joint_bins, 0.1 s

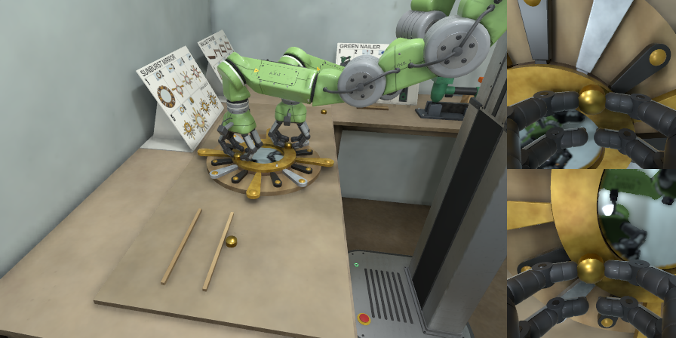R joints -27 11 10 89 119 145 150, 464 -25 856, 0 -7 -100, 100 -4 0, 19, tips 18 -18 131, 18 17 131, -18 12 129, -18 -11 129. L joints -12 26 24 45 44 -118 -151, 598 72 856, -2 -7 -100, 93 -38 0, 19, tips 18 17 131, 18 -17 131, -18 -11 128, -18 11 128. Torso joints 763. Base. Camera 420 865 1304, 15 -84 -52, -98 -17 0

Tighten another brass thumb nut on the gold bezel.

128 128 127 129 127 130 138 7 128 129 128 128 127 127 128 127 128 128 128 128 128 128 128 129 129 127 117 7 128 128 128 128 128 128 128 128 128 128 128 128 128 128 128 128
